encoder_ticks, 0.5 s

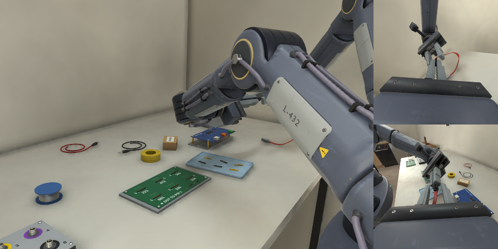R joints 41 22 -21 91 56 102 44, 389 -405 967, 46 85 -26, 88 -48 0, 30. L joints -47 79 -19 50 98 81 19, 403 -377 965, -48 -88 0, -61 34 -72, 4. Torso joints 406. Base. Camera 181 470 1131, 43 -86 -27, -89 -46 3
2518,2297,1813,3085,2687,3204,2546,30,1515,2947,1828,2621,3167,2970,2260,4,406,0,0,2048

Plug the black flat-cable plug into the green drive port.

2517,2296,1813,3084,2687,3204,2547,30,1523,2944,1847,2624,3154,2963,2951,0,405,0,0,2048
